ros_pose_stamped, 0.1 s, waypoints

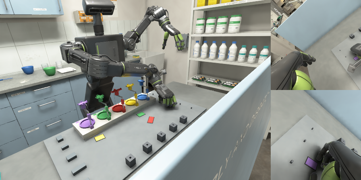R 519 86 4, 1 0 -100, 100 0 1, 19, tips 16 23 107, 17 71 108, 6 43 74, -10 40 66, -21 39 60. L 414 259 300, 0 0 -100, -100 0 0, 96, tips 15 12 123, 21 -106 124, 4 -106 125, -13 -107 122, -28 -104 102. Base. Camera 961 -511 423, -70 59 -39, 66 75 -6
right_pose: {position: {x: 0.5189, y: 0.0865, z: 0.0040}, orientation: {x: 0.706, y: 0.708, z: 0.002, w: 0.001}}
right_gripper: {position: 0.0190}
right_thumb: {thumb_x: 0.0164, thumb_y: 0.0231, thumb_z: 0.1067}
right_index: {index_x: 0.0169, index_y: 0.0708, index_z: 0.1075}
right_middle: {middle_x: 0.0060, middle_y: 0.0434, middle_z: 0.0742}
right_ring: {ring_x: -0.0099, ring_y: 0.0402, ring_z: 0.0662}
right_little: {little_x: -0.0213, little_y: 0.0392, little_z: 0.0600}
left_pose: {position: {x: 0.4141, y: 0.2589, z: 0.2998}, orientation: {x: 0.708, y: -0.707, z: 0.000, w: 0.001}}
left_gripper: {position: 0.0960}
left_thumb: {thumb_x: 0.0150, thumb_y: 0.0120, thumb_z: 0.1231}
left_index: {index_x: 0.0211, index_y: -0.1056, index_z: 0.1242}
left_middle: {middle_x: 0.0040, middle_y: -0.1062, middle_z: 0.1253}
left_ring: {ring_x: -0.0126, ring_y: -0.1069, ring_z: 0.1215}
left_little: {little_x: -0.0282, little_y: -0.1044, little_z: 0.1022}
base: {forward: 0.0000, left: 0.0000, turn_left: 0.000}

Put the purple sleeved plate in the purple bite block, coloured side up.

right_pose: {position: {x: 0.5182, y: 0.0861, z: 0.0028}, orientation: {x: 0.705, y: 0.709, z: 0.002, w: 0.000}}
right_gripper: {position: 0.0124}
right_thumb: {thumb_x: 0.0171, thumb_y: 0.0272, thumb_z: 0.1060}
right_index: {index_x: 0.0170, index_y: 0.0660, index_z: 0.1074}
right_middle: {middle_x: 0.0060, middle_y: 0.0434, middle_z: 0.0745}
right_ring: {ring_x: -0.0099, ring_y: 0.0402, ring_z: 0.0664}
right_little: {little_x: -0.0212, little_y: 0.0392, little_z: 0.0602}
left_pose: {position: {x: 0.4143, y: 0.2588, z: 0.2997}, orientation: {x: 0.708, y: -0.706, z: 0.000, w: 0.001}}
base: {forward: 0.0001, left: 0.0000, turn_left: 0.000}
